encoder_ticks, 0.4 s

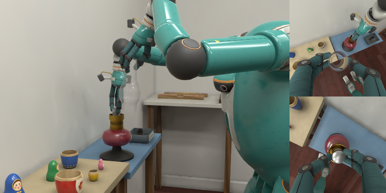R joints 81 32 -56 76 72 -97 121, 548 -77 195, 10 0 -99, 42 -91 4, 26, tips 0 -21 145, 12 21 146, -12 22 146. L joints 74 54 -30 120 -103 98 -50, 460 116 371, 45 -29 -84, -54 -84 0, 34, tips 0 27 146, 12 -23 146, -12 -25 146. Torso joints 487. Base. Camera 286 1242 441, 11 -98 -15, -99 -11 0
2971,2415,1414,2911,2862,946,3421,26,0,-21,145,12,21,146,-12,22,146,2888,2663,1712,3415,873,3161,1481,34,0,27,146,12,-23,146,-12,-25,146,487,0,0,2048

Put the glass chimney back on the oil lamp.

2973,2415,1415,2910,2864,943,3421,29,0,-22,144,12,22,146,-12,23,145,2888,2663,1712,3415,873,3161,1481,20,0,7,139,12,-10,142,-12,-10,141,487,0,0,2048
